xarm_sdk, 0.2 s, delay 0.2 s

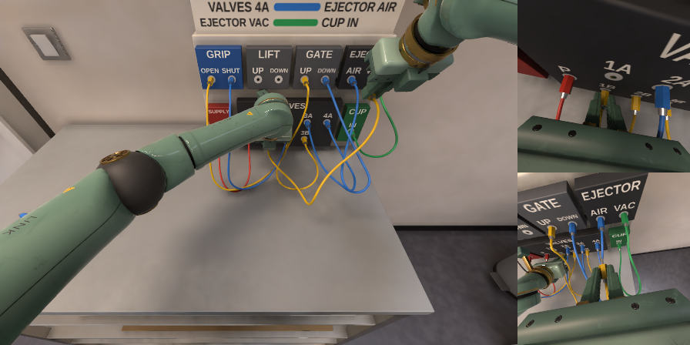R 607 -233 1085, 57 5 -82, 8 -100 0, 13. L 711 -28 879, 61 1 -79, 0 -100 -1, 12. Base. Head 0 46. Camera 182 0 1287, 70 0 -72, 0 -100 0
right.set_servo_cartesian([607.3, -233.1, 1084.9, -179.8, -34.9, 4.7])
right.set_gripper_position(104)
left.set_servo_cartesian([710.5, -27.7, 878.8, -179.2, -37.8, -0.5])
left.set_gripper_position(91)
base.move(0.0, 0.0, 0.0)
head.move(0.0, 46.0)

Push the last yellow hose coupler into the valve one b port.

right.set_servo_cartesian([608.6, -233.3, 1083.8, -179.8, -34.8, 4.7])
right.set_gripper_position(0)
left.set_servo_cartesian([716.3, -28.8, 879.0, -179.4, -38.4, -0.6])
left.set_gripper_position(0)
base.move(0.2, -0.2, 0.0)
head.move(0.0, 45.9)
